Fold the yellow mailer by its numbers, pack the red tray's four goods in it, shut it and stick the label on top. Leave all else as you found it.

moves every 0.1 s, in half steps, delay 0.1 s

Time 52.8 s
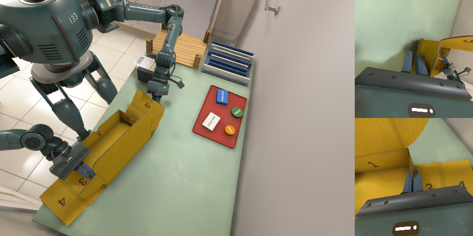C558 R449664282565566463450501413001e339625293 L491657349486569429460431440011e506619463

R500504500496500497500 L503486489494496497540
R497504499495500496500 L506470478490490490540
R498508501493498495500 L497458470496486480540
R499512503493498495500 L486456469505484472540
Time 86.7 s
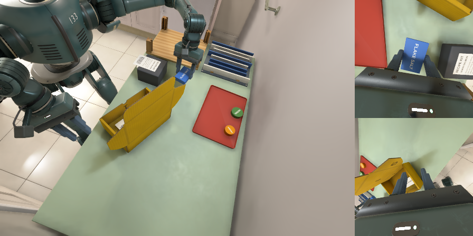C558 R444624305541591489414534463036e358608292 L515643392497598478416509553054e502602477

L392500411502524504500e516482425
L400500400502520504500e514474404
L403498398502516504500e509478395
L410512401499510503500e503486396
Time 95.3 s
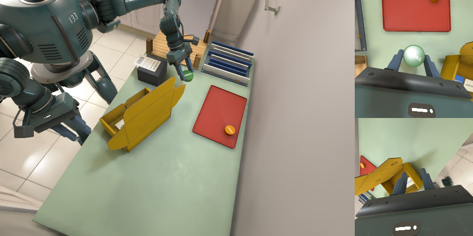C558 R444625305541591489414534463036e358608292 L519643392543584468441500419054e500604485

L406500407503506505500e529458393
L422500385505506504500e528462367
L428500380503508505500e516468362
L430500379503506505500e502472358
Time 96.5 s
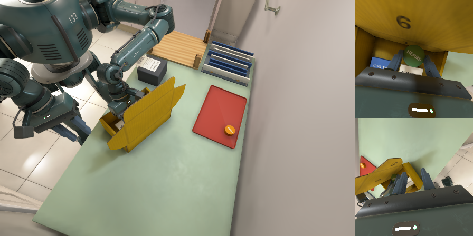C558 R444625305541591489414534463036e358608292 L478660332537587469436501423054e495600414

L503564501
L500528500
hold
hold
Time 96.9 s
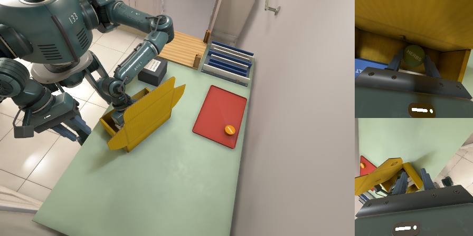C558 R444625305541591489414534463036e358608292 L478668332537587468435500424054e495605413

L501500502500500500508
hold
hold
L500500500
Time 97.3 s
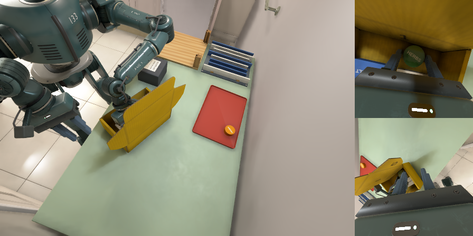C558 R444625305541591489414534463036e358608292 L479668333537587468435500424062e495605413

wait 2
L488446511
L479396525e501440522
L489378547e509430545
L512400568e519446569
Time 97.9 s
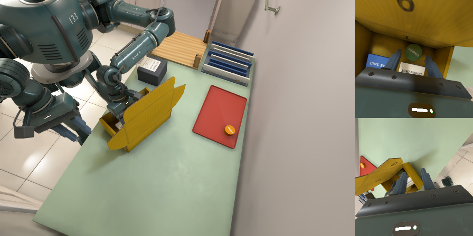C558 R444625305541591489414534463036e358608292 L476652338538587468435500424062e496595418

L544436590e534470600
L568474604e539496622
L582496613499498498500e536512637
L583502614498498496500e525520643
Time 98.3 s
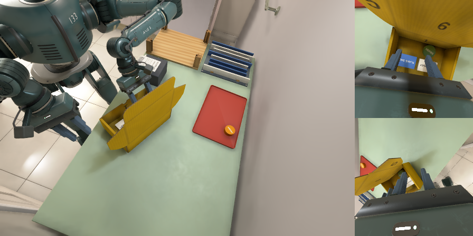C558 R444625305541591489414534463036e358608292 L488643358538587468436500423062e503593442

L581502611497498495500e512524644
L581502611497498495500e498530647
L582502610497498495500e483536646
L587502605497498495500e471542636
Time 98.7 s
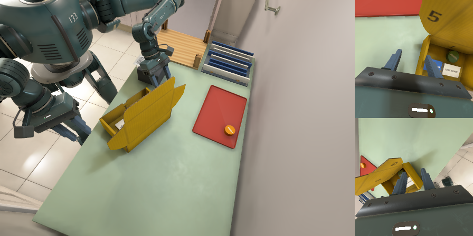C558 R444625305541591489414534463036e357608292 L505644381541584465436500423062e503599472

L601500586497498495500e468538608
L616502558497498495500
L627504520497498495500
L629504487496498493500
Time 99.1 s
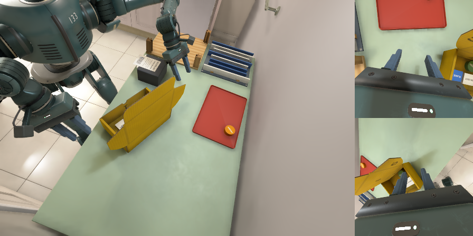C558 R444624305541591489414534463036e357608292 L529644394545582464437500422062e498606488

L624504451496498493500
L615504426496498493500e530484418
L602504406494498494500
L594502397494498494500
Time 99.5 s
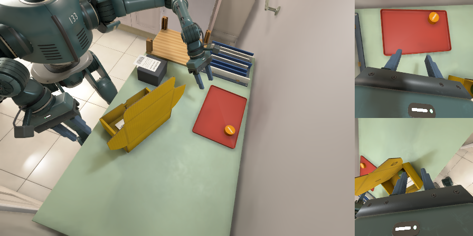C558 R444625305541591489414534463036e358608292 L553645381548579462438500421062e504604474

L585506388494498494500
L576504384496498493500
L563504386496498493500e499506364
L555506388494498494500e488510361
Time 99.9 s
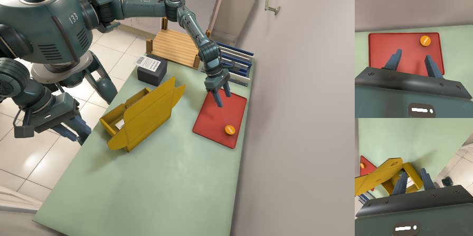C558 R444625305541591489414534463036e358608292 L569646358552576461439500421062e506605447

L533524414
L503550446
L487554473
L488538486
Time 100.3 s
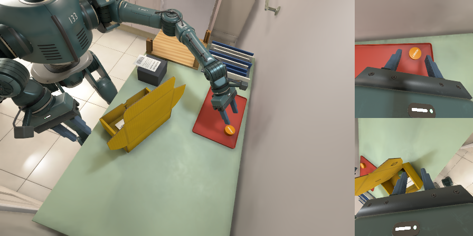C558 R444625305541591489414534463036e358608292 L573654346553575460440500420062e504610432

L494514494
hold
hold
L514530483502500504500
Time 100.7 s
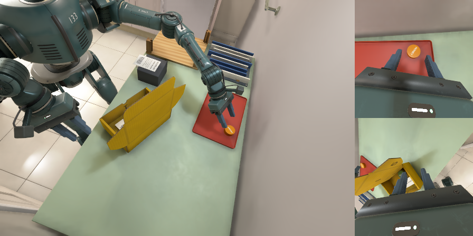C558 R444625305541591489414534463036e358608292 L572656346553574459440500420062e504611432

L525558471503500505500
L520568473
L511552487501500502500
L505530497
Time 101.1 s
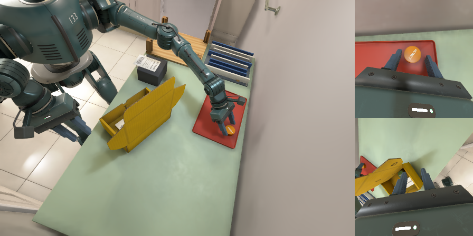C558 R444625305541591489414534463036e358608292 L576667341551576461440499420062e499618420

hold
hold
hold
L500498500502500499497
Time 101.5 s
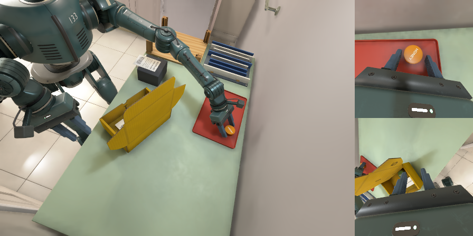C558 R444625305541591489414534463036e358608292 L576668341551576461440499420062e499619419

hold
L500500500500500500497
hold
L500502500500500500497
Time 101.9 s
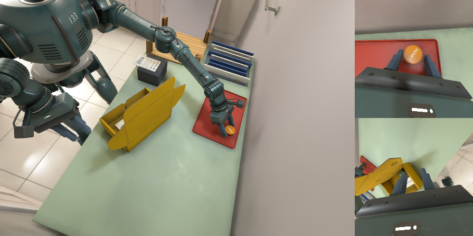C558 R444625305541591489414534463036e358608292 L576668341551576461440500420056e499619419

L500500500
L500500500500500500497
hold
L500500500500500500497
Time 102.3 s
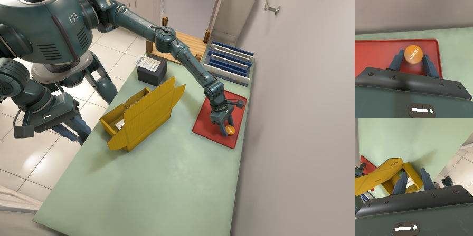C558 R444625305541591489414534463036e358608292 L576668341551576461440500420050e499619419

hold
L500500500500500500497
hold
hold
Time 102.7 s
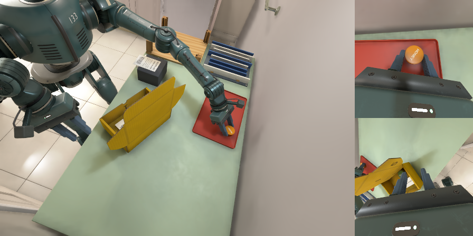C558 R444625305541591489414534463036e358608292 L576668341551576461440500420045e499619419

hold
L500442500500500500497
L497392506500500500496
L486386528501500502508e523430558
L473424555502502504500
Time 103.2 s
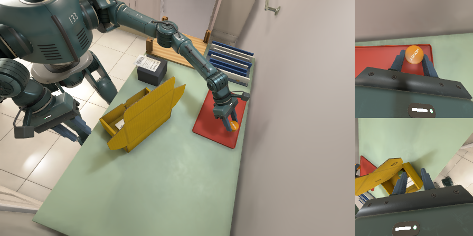C558 R444625305541591489414534463036e358608292 L575652343551577461440500420045e501611424

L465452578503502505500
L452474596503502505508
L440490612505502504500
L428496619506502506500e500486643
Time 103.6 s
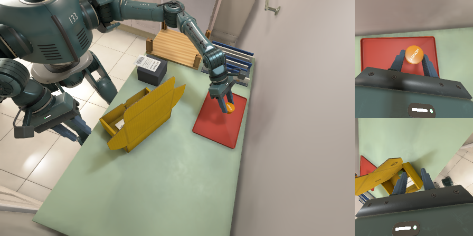C558 R444625305541591489414534463036e358608292 L566645362549579462439500421045e506604451

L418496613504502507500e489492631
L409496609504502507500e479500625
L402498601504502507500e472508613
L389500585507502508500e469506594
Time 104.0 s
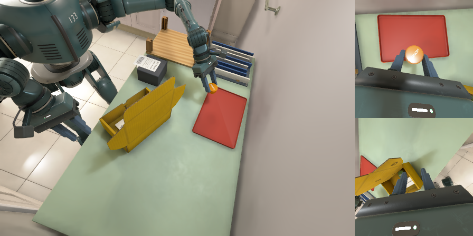C558 R444625305541591489414534463036e357608292 L547644385545581464438500422045e502604478

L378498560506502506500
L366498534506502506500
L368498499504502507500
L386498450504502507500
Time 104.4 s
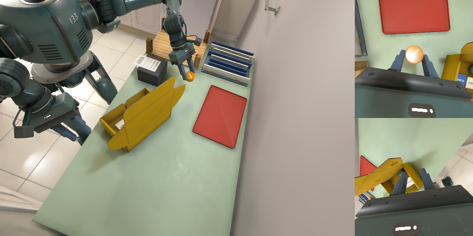C558 R444624305541591489414534463036e358608292 L521644393542584466437500423045e499604487

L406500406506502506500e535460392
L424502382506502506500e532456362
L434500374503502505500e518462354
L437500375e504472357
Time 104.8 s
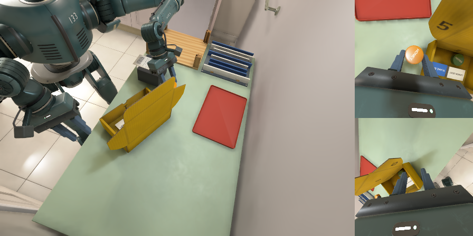C558 R444625305541591489414534463036e358608292 L504644372538587469436500423045e505596461

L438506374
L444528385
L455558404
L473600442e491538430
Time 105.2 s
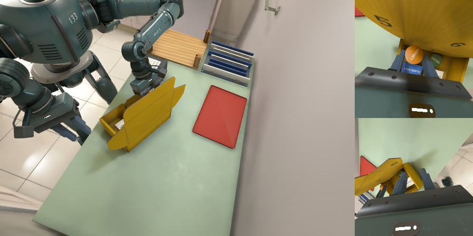C558 R444625305541591489414534463036e358608292 L492649348537587469436500423045e502596434

L491616480
L500592500
L501552502
L501520502
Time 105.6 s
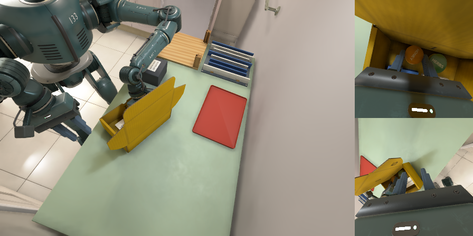C558 R444625305541591489414534463036e358608292 L491668345537587468436500424045e502604429

hold
L500502500
hold
L500502500501500502510
L500502500501500502508
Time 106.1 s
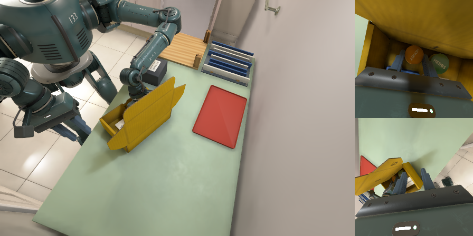C558 R444625305541591489414534463036e358608292 L491668345537587468436500424045e502605429

hold
L500500500
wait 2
L496466505
L491434509
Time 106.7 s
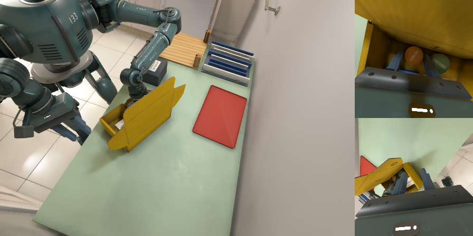C558 R444625305541591489414534463036e358608292 L491668345537588469436499424053e502604429

L488416511
L489418513500502500500e495454516
L496420518501518497500
L506422524503538496500
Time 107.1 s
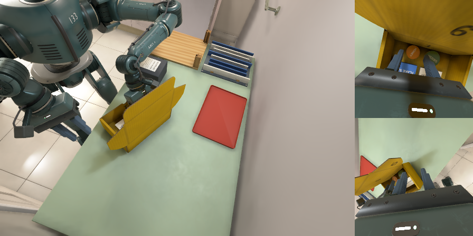C558 R444625305541591489414534463036e358608292 L489651348536587468434499425053e502595434

L519430535503554496500
R502500499503502501500 L530440543504560495500
R512500493518516499500 L537448548504562495500
R523500488535530497500 L541450551504564495500
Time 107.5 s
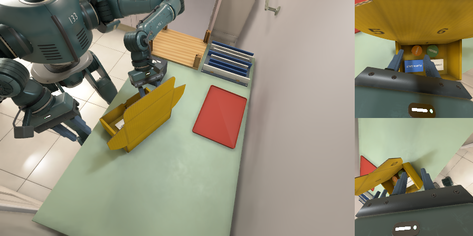C558 R444625305541591490413535465036e358608292 L493637355525587458411504455053e504595452

R528500485546538498500 L544452551504566495500
R528500485546540498500 L544454551504564495500e496510568
R528498485546540498500 L546454550502564495500e494506551
R528498485546540498500 L547452545502564495500
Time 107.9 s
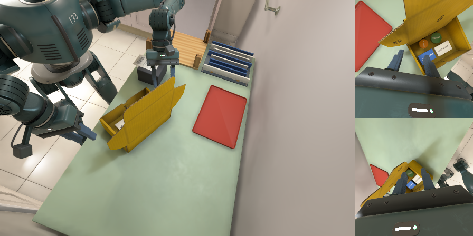C558 R450624302542590508409542502036e362610292 L502627366507588452400507499053e504597467

R528500485546540498500 L555458527503566494500
R528500485544538497500 L562470505504564495500
R526500486541536496500 L562484480504554495500
R525500487535530497500 L553494464503540496500
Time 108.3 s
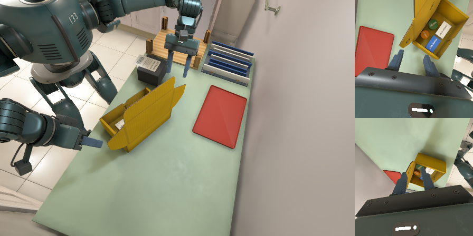C558 R455624298549584524416537540036e364614292 L514619370488588455410510543053e505598462

R516498491521518497500 L536500469501522497500
R509498495 L520500482
hold
L502500499
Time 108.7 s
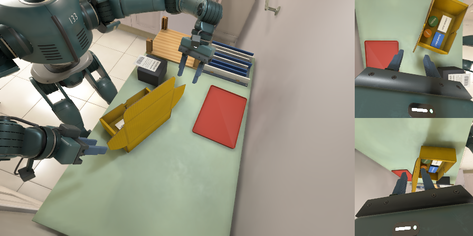C558 R458624297553580530422532554036e365614293 L521619365483589457417511555053e505597454

hold
hold
hold
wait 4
R513522511500500500496 L493526488500500500479
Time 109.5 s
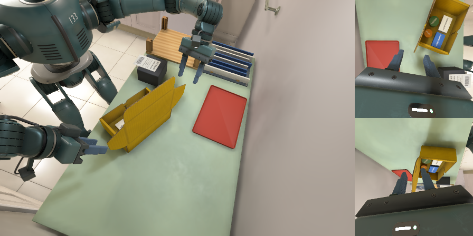C558 R458624297553580529422532554036e365614293 L521619365484589457417511554053e505597454

R527546520501500502500 L488552477e503512496
R537560526 L485566472501500502500
R535554522 L486560474501498502500
R520534516 L489540483
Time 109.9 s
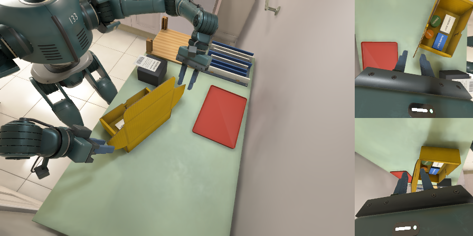C558 R464633300552580530422531554032e368619293 L518629361483589457417510554032e506601453

hold
hold
hold
R496500505504514500468 L494500506498486501468
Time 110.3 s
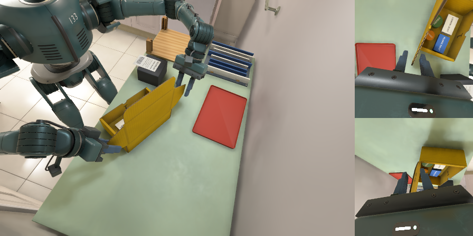C558 R465636302552580530422531554032e368620293 L517632359483589458416510554032e506602453

R490500510510528501500 L484500513495470503500
R484500518515548503500 L478500519495462503500
R482502521521564505500 L476500518497460504500
R482502526524574503500 L471502514499456503500
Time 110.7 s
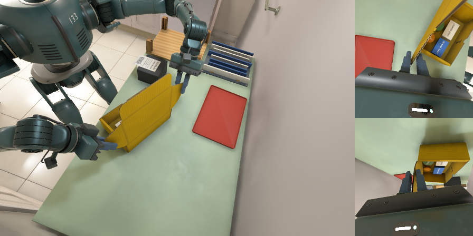C558 R463636304557579522438524574005e362620292 L514632362491588453407510535008e506602461

R483504527522576502500 L468502513499454503500
R487502527516574496500 L470500512497452506500e495486523
R490504528512572493500 L471502509495448507500e495484516
R494504526507568492500 L470504503491442505500e496484509
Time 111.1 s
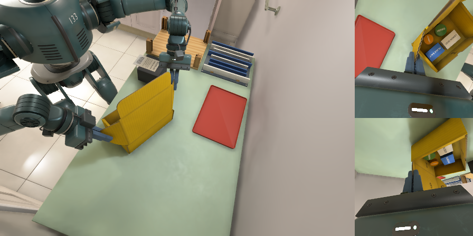C558 R460636310564577502484511598001e357619292 L508633364508587451401510503002e505599465

R496506527503566489500 L470506500488438502500
R501506527501566486500 L471506497485438501500
R503504526503562485500 L473504496484438500500
R506504524503562485500 L476506493485438501500
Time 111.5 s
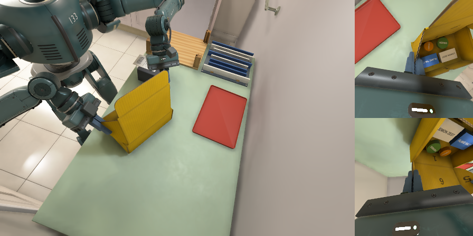C558 R460638317565571473531508595001e366619293 L502634364528583451409507460002e504596463

R508506523503562485500 L476506490483440502500
R510506522503558480500e579492523 L478508489479442500500
R505510522499550478500e568478525 L478512494477448495500e497486449
R498518517487530473500e536470512 L480520504474470482500e498492471
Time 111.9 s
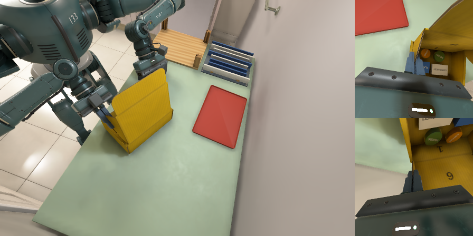C558 R461639322557564448568500574001e382618298 L497636362548577457434499425002e504594452

R489524513476508468500e508472502 L483526514472492470500e504514495
R482528510469492472500e494472497 L487532518474506464500
R484524504471488477500e496468500 L491528516479510466500
R490514503483492486500e496478497 L495516512489506479500
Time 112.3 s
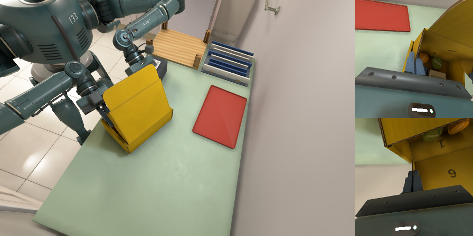C558 R459644324566540436570498571001e382612298 L493641365562556446436496423002e505598453

hold
hold
hold
L502502499499498498510
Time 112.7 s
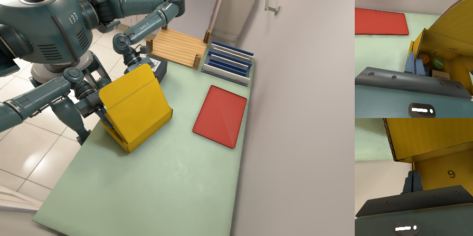C558 R459645324569534436568499573001e382611298 L492642366564551443434498425002e505599453

hold
R500500500
hold
L500498500
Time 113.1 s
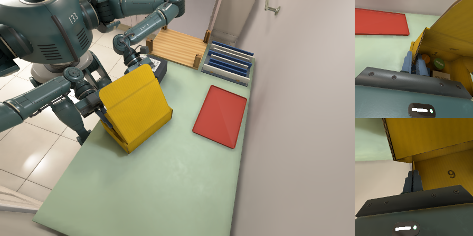C558 R459646324568535436569499573001e382611298 L493642366565550443435498424012e506599453

hold
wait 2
L468502529518500520540
L443500558537502539540
L467482577544510544540
